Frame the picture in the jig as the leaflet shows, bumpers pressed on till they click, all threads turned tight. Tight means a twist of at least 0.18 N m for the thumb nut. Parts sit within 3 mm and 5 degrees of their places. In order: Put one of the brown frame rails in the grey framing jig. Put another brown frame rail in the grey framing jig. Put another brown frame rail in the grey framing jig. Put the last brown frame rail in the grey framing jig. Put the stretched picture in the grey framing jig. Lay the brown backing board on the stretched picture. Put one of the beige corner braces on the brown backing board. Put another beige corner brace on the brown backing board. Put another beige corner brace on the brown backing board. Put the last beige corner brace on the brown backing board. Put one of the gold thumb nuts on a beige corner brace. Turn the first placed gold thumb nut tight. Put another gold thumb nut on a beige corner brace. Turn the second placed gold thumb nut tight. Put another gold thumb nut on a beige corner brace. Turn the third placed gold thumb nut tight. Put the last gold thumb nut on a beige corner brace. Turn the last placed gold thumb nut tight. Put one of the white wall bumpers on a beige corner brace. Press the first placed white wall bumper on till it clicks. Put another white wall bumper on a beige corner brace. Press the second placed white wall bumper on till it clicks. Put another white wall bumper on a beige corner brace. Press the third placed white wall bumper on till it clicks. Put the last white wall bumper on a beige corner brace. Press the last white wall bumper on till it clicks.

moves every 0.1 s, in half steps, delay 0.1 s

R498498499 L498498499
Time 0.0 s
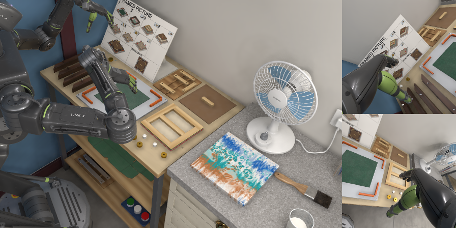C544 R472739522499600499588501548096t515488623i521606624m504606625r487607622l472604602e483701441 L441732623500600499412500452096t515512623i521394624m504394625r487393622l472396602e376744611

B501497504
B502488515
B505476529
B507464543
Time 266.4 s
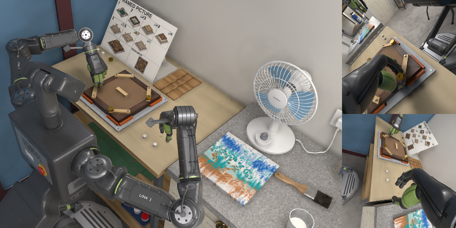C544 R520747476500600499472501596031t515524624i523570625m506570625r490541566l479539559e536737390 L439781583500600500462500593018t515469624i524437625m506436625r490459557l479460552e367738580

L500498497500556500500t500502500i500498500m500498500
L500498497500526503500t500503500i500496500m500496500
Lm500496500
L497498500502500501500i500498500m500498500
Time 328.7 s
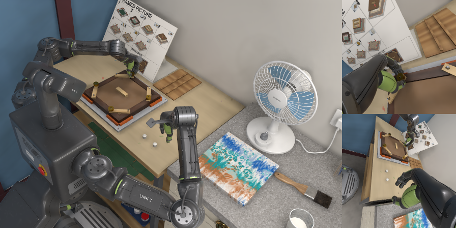C544 R520747475500600499473501596031t515524624i523570625m506570625r490541566l479539559e536738390 L480781605500600499446499416018t516470624i523438626m506437625r490459563l479461557e389738583

L499498502500596500500r500500497l500500498
L499498502500592497500r500499497l500500498
L499498502500588497500
L499498502498588499500t499487496i499506498r500499498l500499498e532514502
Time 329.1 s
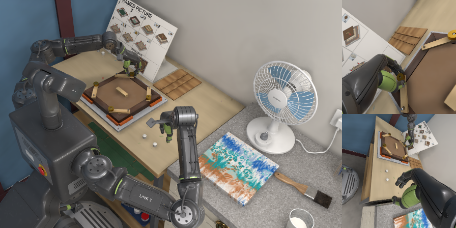C544 R520747475500600499473501596031t515524624i523570625m506570625r490541566l479539559e536738390 L480781605499600500404499471017t516470625i524439626m506437625r490459559l479461554e384742583

L499498502498592499500
L499498502498596499500
L500498500498598499500t499491497i499505498m500504498r500499499
L501498498498582499500t500498500i500502500m500501500r500499500
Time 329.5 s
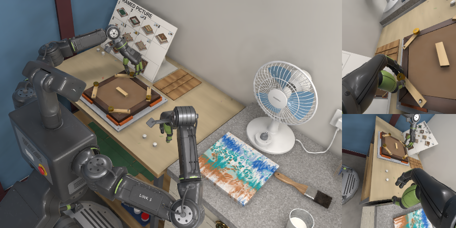C544 R520747476500600499473501596031t515524624i523570625m506570625r490541566l479539559e536737390 L480781605499600500411499546017t516470624i524438626m506437625r490458557l479460552e400745583

L501498498500560500500t500501500i500499500m500499500r500500501
L498498499500532500500t500503500i500496500m500496500r500501501
Lt499505500i500493500m500494500l500500501
Lt498504500i500494500m500496500r500500503l500502502
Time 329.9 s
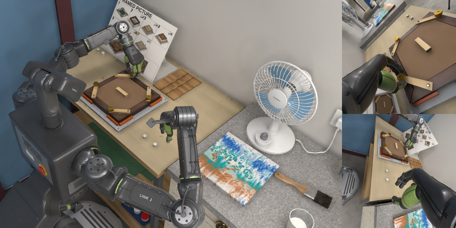C544 R520748476500600499473501596031t515524624i523570625m506570625r490541566l479539559e536737390 L480781605500600500433500574022t517473625i524437626m506436625r491458558l479460552e409744581

Lt498501500r500500504l500501505
L498498499500496500500i500500499r500501503l500501504
L498496499500478500500r499500502l501500503e470500509
L497496500500454500500r499500502
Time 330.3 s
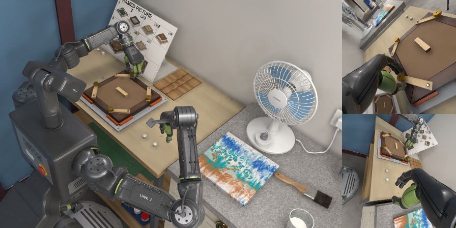C544 R520747475500600499473501596031t515524624i523570625m506570625r490541566l479539559e536737390 L480781605500600500431500573029t515475625i524432625m506432625r491459562l478461557e407744581

L496496502500426500500r500500502l501500502
L497498500500408500500r500500502l500500502e404502511
L497498498500404500500r500500502
L500498497500408497500r500500502
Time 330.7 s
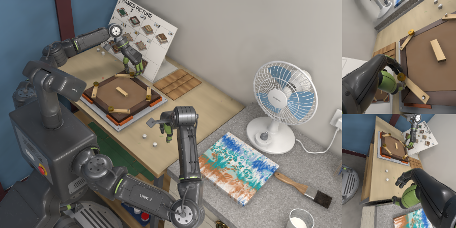C544 R520748476500600499473501596031t515524624i523570625m506570625r490541566l479539559e536737390 L480781605498600500403498524028t515475625i524432625m506432625r490459564l479461559e389744584

L500496497500410497500
L498496499500410500500r500501501e478474498
L498498499500408500500e496484499
L498498499500406500500
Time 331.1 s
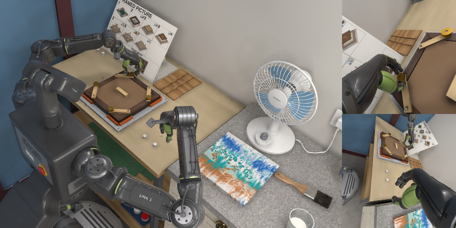C544 R520747476500600499473501596031t515524624i523570625m506570625r490541566l479539559e536738390 L480781605499600499406499466028t515475625i524432625m506432625r490459566l479461559e383741583

L501498498500402500500
L500496500500398500500
L500498500500396500500
L500498500502396501500e587480490
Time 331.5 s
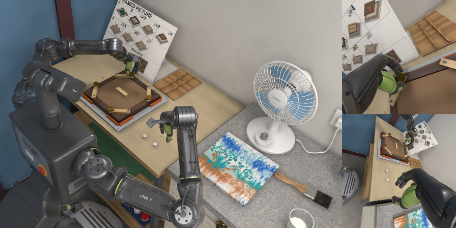C544 R520747476500600499473501596031t515524624i523570625m506570625r490541566l479539559e536738390 L480781605500600499452499412028t515475625i524432625m506432625r490460566l479461559e390739583

L498498499502404501500t500494500i500504501m500505500
L497496498500426503500
L497498498499462502500t500494500i500505500m500505500
L498498499499508502500t500500499i500507500
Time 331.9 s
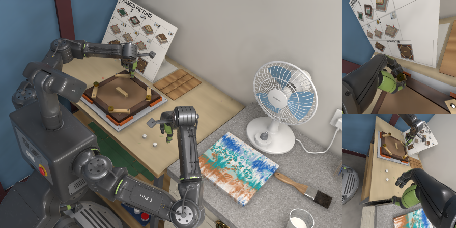C544 R520748475500600499473501596031t515524624i523570625m506570625r490541566l479539559e536738390 L480780605501600500517500401022t515472625i524435626m506435626r490460566l479461559e406737581

L497500500499550502500i500507499m500501499
L496500499500582500500t500497499i500501499m500502499e426500513
L496500499500600500500t500490499i499502499m500503499r500500499
L497498498498606499500t500485497i499504498m500505498r500500497l501499498
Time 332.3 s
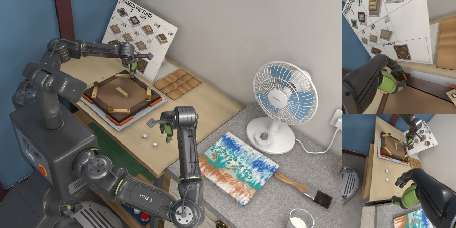C544 R520747475500600499473501596031t515524624i523570625m506570625r490541566l479539559e536738390 L480781605500600500487500401020t515472624i524439626m506437625r490460566l479461559e399737582

L497498500498606499500t500484496i499506498m500507498
L497498500498600499500t500486496i499507498r500500497l501500497
L497498500500594497500r500500497l500500498e467512500
L499498502500590497500m499507497r500500497l500500498
